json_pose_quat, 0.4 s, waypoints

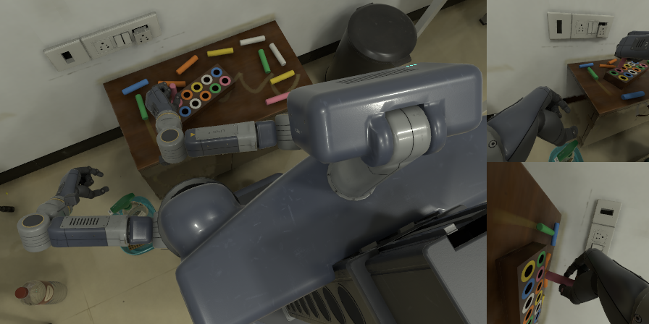R 527 135 495, 54 -67 -51, 79 61 3, 6, tips 16 32 124, 16 61 126, 7 44 68, -10 41 60, -21 40 54. L 382 412 444, 0 -62 -79, -100 1 0, 17, tips 15 -24 124, 15 -69 125, 6 -44 74, -10 -40 66, -21 -40 59. Base. Camera -32 219 1479, 28 -17 -95, -43 -90 4
{"right": {"position": [0.527, 0.135, 0.495], "rotation": [0.449, 0.388, 0.778, -0.207], "gripper": 0.006, "thumb": [0.016, 0.032, 0.124], "index": [0.016, 0.061, 0.126], "middle": [0.007, 0.044, 0.068], "ring": [-0.010, 0.041, 0.060], "little": [-0.021, 0.040, 0.054]}, "left": {"position": [0.382, 0.412, 0.444], "rotation": [0.231, 0.666, -0.670, 0.231], "gripper": 0.017, "thumb": [0.015, -0.024, 0.124], "index": [0.015, -0.069, 0.125], "middle": [0.006, -0.044, 0.074], "ring": [-0.010, -0.040, 0.066], "little": [-0.021, -0.040, 0.059]}, "base": [0.000, 0.000, 0.000]}

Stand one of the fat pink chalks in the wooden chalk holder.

{"right": {"rotation": [0.423, 0.381, 0.793, -0.219], "gripper": 0.000, "thumb": [0.016, 0.036, 0.123], "index": [0.017, 0.056, 0.124], "ring": [-0.010, 0.042, 0.060], "little": [-0.021, 0.041, 0.054]}, "left": {"rotation": [0.231, 0.667, -0.670, 0.230]}}
